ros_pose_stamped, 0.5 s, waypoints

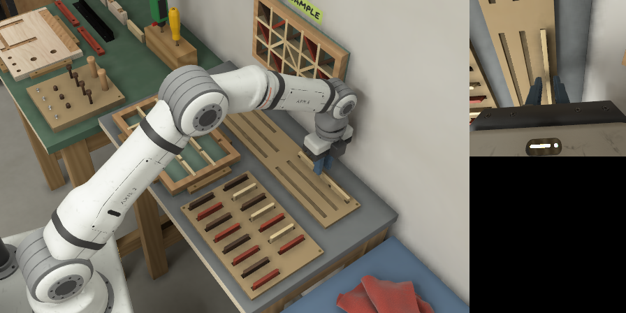R 691 137 36, 0 0 -100, 96 26 0, 20. Camera 196 -602 1049, 23 62 -75, 94 -34 0
pose: {position: {x: 0.6908, y: 0.1370, z: 0.0365}, orientation: {x: -0.607, y: -0.795, z: 0.002, w: 0.001}}
gripper: {position: 0.0202}

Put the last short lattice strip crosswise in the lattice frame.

pose: {position: {x: 0.6908, y: 0.1371, z: 0.0160}, orientation: {x: -0.607, y: -0.795, z: 0.001, w: 0.001}}
